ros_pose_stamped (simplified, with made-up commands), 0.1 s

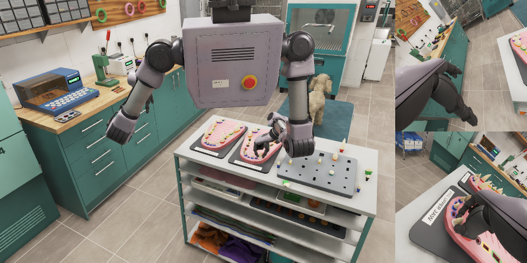R 292 -203 49, -2 1 -100, 49 87 0, 4, tips 15 33 124, 22 59 125, 5 45 62, -12 43 55, -28 40 51. L 445 380 298, 0 0 -100, -100 0 0, 96, tips 15 12 123, 26 -105 124, 5 -106 125, -16 -106 122, -40 -102 103. Base. Camera -872 98 922, 85 2 -52, -1 -100 -5
right_pose: {position: {x: 0.2920, y: -0.2028, z: 0.0493}, orientation: {x: -0.252, y: -0.968, z: -0.004, w: 0.014}}
right_gripper: {position: 0.0040}
right_thumb: {thumb_x: 0.0148, thumb_y: 0.0329, thumb_z: 0.1240}
right_index: {index_x: 0.0215, index_y: 0.0591, index_z: 0.1249}
right_middle: {middle_x: 0.0050, middle_y: 0.0447, middle_z: 0.0624}
right_ring: {ring_x: -0.0118, ring_y: 0.0431, ring_z: 0.0554}
right_little: {little_x: -0.0277, little_y: 0.0397, little_z: 0.0510}
left_pose: {position: {x: 0.4446, y: 0.3803, z: 0.2976}, orientation: {x: -0.707, y: 0.707, z: 0.000, w: 0.000}}
left_gripper: {position: 0.0960}
left_thumb: {thumb_x: 0.0150, thumb_y: 0.0120, thumb_z: 0.1231}
left_index: {index_x: 0.0259, index_y: -0.1054, index_z: 0.1244}
left_middle: {middle_x: 0.0050, middle_y: -0.1062, middle_z: 0.1253}
left_ring: {ring_x: -0.0161, ring_y: -0.1063, ring_z: 0.1217}
left_little: {little_x: -0.0397, little_y: -0.1020, little_z: 0.1032}
base: {forward: 0.0000, left: 0.0000, turn_left: 0.000}

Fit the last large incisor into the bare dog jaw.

right_pose: {position: {x: 0.2919, y: -0.2029, z: 0.0489}, orientation: {x: -0.252, y: -0.968, z: -0.004, w: 0.014}}
right_gripper: {position: 0.0000}
right_thumb: {thumb_x: 0.0177, thumb_y: 0.0450, thumb_z: 0.1204}
right_index: {index_x: 0.0205, index_y: 0.0475, index_z: 0.1209}
right_middle: {middle_x: 0.0050, middle_y: 0.0447, middle_z: 0.0623}
right_ring: {ring_x: -0.0116, ring_y: 0.0423, ring_z: 0.0560}
right_little: {little_x: -0.0274, little_y: 0.0398, little_z: 0.0510}
left_pose: {position: {x: 0.4446, y: 0.3803, z: 0.2977}, orientation: {x: -0.707, y: 0.707, z: 0.000, w: 0.000}}
base: {forward: 0.0000, left: 0.0001, turn_left: 0.000}
